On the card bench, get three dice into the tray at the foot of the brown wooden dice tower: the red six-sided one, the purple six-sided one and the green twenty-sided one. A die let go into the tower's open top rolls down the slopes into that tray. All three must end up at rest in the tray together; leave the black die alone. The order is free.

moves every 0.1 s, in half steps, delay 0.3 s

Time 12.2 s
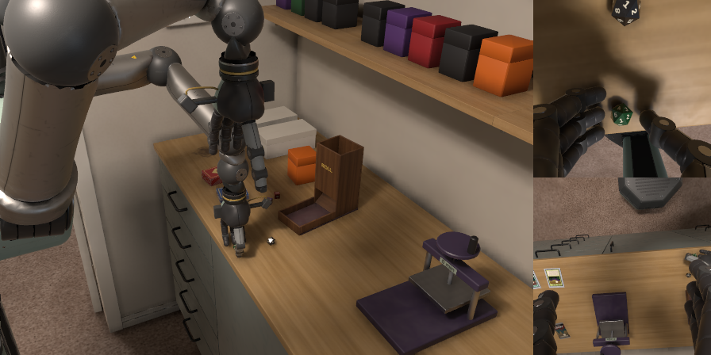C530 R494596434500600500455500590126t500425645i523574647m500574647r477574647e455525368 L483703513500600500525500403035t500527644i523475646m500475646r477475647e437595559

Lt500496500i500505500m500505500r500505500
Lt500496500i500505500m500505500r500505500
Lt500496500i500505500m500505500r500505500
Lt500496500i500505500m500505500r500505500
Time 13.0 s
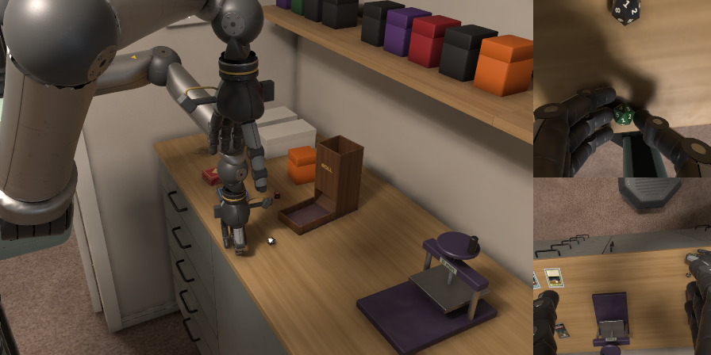C530 R494596434500600500455500590126t500425645i523574647m500574647r477574647e455525368 L483703513500600500525500403018t500520645i523486647m500484647r477486647e437595559

Li500505500r500505500
Li500505500r500505500
L496498500t500498500i500501500m500501500r500501500
Lt500494499i500501499m500503500r500501499
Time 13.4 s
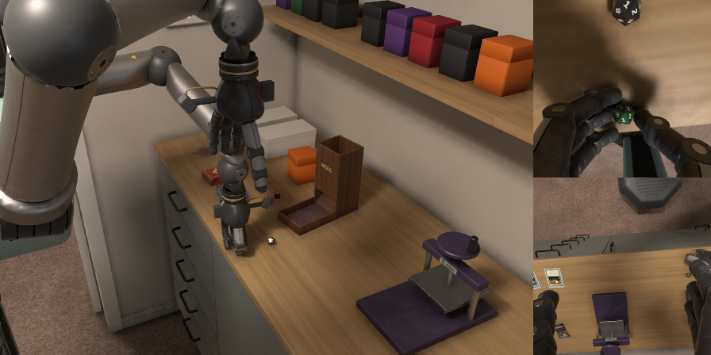C530 R494596434500600500455500590126t500425645i523574647m500574647r477574647e455525368 L483703513500600500525500403020t500521645i523492647m500483646r477492647e437595559

Li500501499r500501499
Lm500504499
Lt500496499m500505498r500502499
Li500501499m500506498
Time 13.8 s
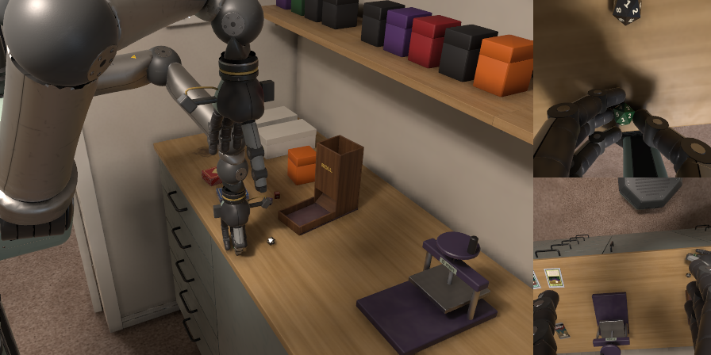C530 R494596434500600500455500590126t500425645i523574647m500574647r477574647e455525368 L483703513500600500525500403018t500519644i523494646m500483647r477494646e437595559

hold
Li500501500
hold
hold
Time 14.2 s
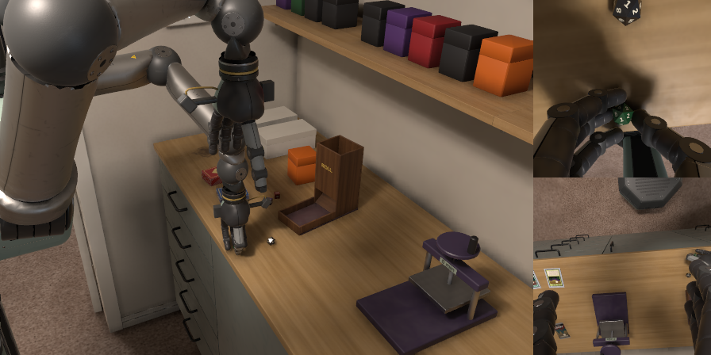C530 R494596434500600500455500590126t500425645i523574647m500574647r477574647e455525368 L483703513500600500525500403017t500518644i523496645m500483647r477496645e437595559

L498484500500500498500
L502468502500500496500
L511446511502500492500
L521426519503500488500
L533416526503500486500
L542416534503500486500
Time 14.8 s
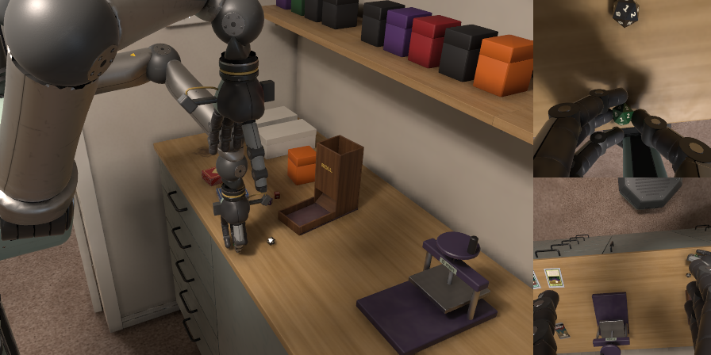C530 R494596434500600500455500590126t500425645i523574647m500574647r477574647e455525368 L484698514502600500525500403017t500518644i523496646m500483647r477496645e435591561

L550418542505500486500
L554424545505500486500
L558430545503500484500
L560430547505500484500
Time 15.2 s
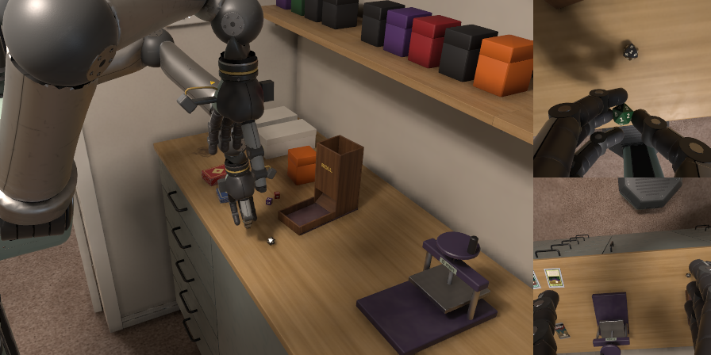C530 R493596434500600500455500590126t500425645i523574647m500574647r477574647e455525368 L493681520513599503525500403017t500518644i523496646m500483647r477496645e432580564

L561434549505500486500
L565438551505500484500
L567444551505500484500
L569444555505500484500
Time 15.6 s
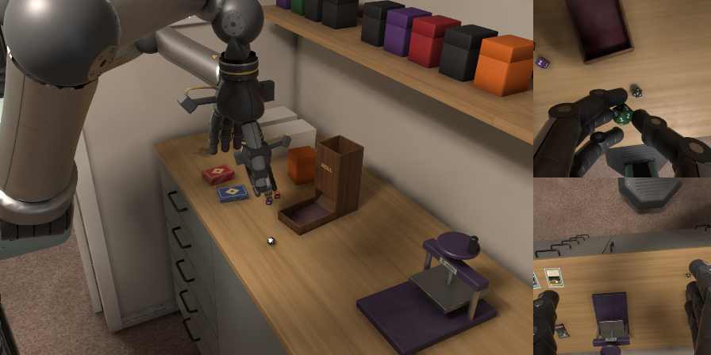C530 R494596434500600500455500590126t500425645i523574647m500574647r477574647e455525368 L506666531524597507525501403017t500518644i523496646m500483647r477496645e429573564

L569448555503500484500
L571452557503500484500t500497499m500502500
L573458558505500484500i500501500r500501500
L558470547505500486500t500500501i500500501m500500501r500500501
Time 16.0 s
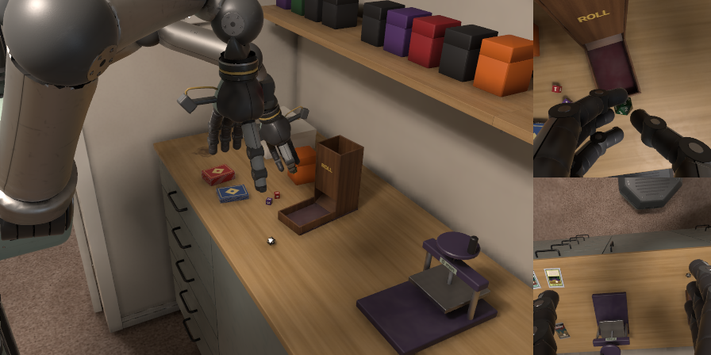C530 R494596434500600500455500590126t500425645i523574647m500574647r477574647e455525368 L522654542535593510525501403011t500516644i523496646m500487646r477496645e430570563

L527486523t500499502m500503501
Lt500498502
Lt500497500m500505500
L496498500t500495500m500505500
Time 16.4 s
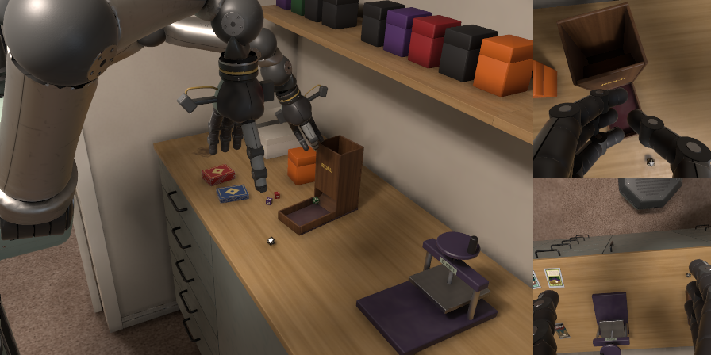C530 R494596434500600500455500590126t500425645i523574647m500574647r477574647e455525368 L537646554543589512525501403009t500515644i523496646m500488646r477496646e432570559

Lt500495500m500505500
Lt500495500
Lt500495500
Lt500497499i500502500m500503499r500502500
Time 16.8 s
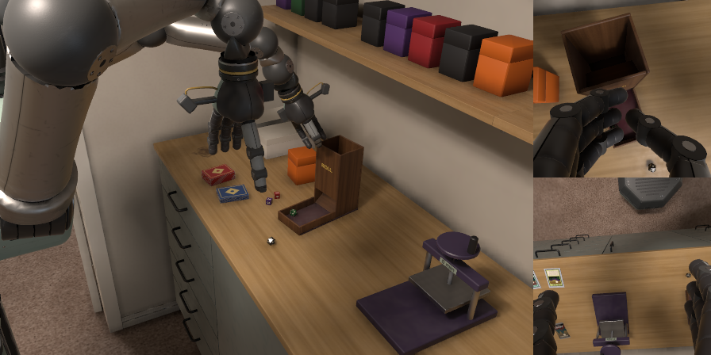C530 R493596434500600500455500590126t500425645i523574647m500574647r477574647e455525368 L537646554544589512525501403000t500511645i523496647m500493647r477496646e432570559

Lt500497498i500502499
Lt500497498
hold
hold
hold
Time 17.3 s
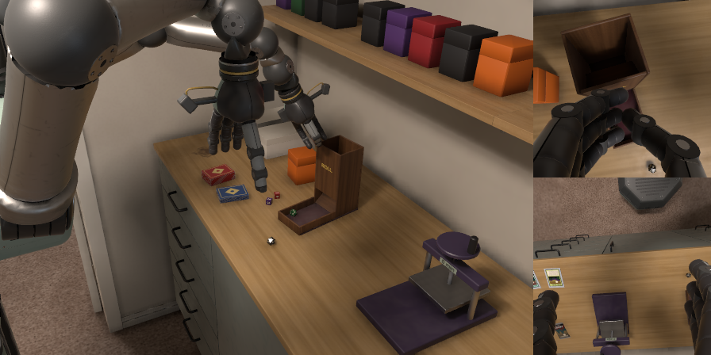C530 R494596434500600500455500590126t500425645i523574647m500574647r477574647e455525368 L537646554544589512525501403000t500508645i523498646m500494647r477498646e432570559

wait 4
Lt500502501i500493503m500499500r500493502
Lt500518506i500466508m500481505r500476507
Lt500541507i500430501m500458505r500439504
Lt500554503i500416484m500451502r500413484
Lt500550496i500440481m500452495r500432480
Li500469484m500468493r500462482
Lt500518494i500487491
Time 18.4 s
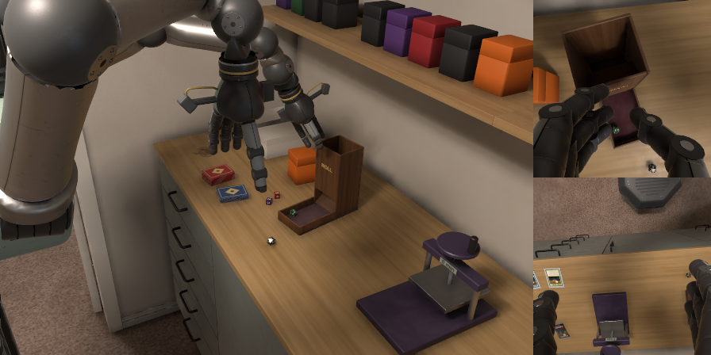C530 R494596434500600500455500590126t500425645i523574647m500574647r477574647e455525368 L537646554544589512525501403047t500532652i523449653m500467653r477457654e432570559

Lt500510496i500490492r500490492
Lm500498499
L494498498498496500500t500500499m500503500
L490498497496490502500t500494499m500507500
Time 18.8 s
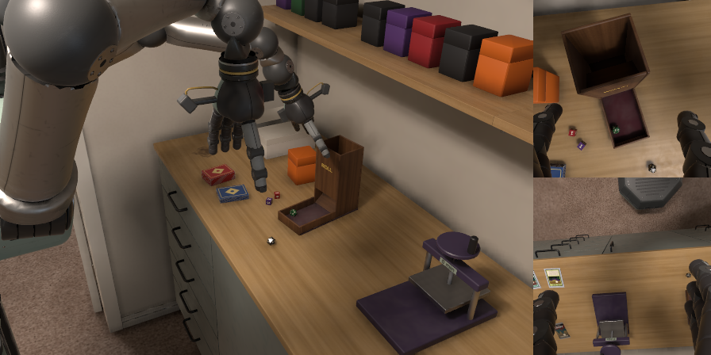C530 R494596434500600500455500590126t500425645i523574647m500574647r477574647e455525368 L537646554544589512525501403125t500571647i523403634m500428647r477403634e432570559

L486498497494482502500t500491499m500510500
L480498495492472502500t500490499m500510500
L478498493492466502500t500491499m500510499
L476500491490464502500t500493500m500510500
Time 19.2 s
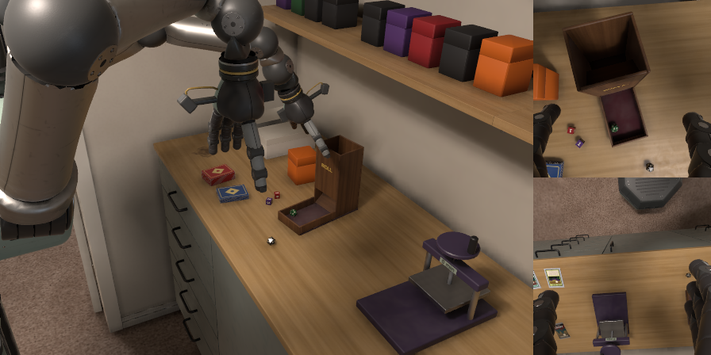C530 R494596434500600500455500590126t500425645i523574647m500574647r477574647e455525368 L536646553542590513530499405119t500570646i523398629m500433647r477397629e432570559

L476502493490464504500t500493500m500511500
L478504497490464504500t500493500m500511500
L480504495490464502500t500493500m500511500e511494481
L480506495490464502500t500492500m500511500e509488480
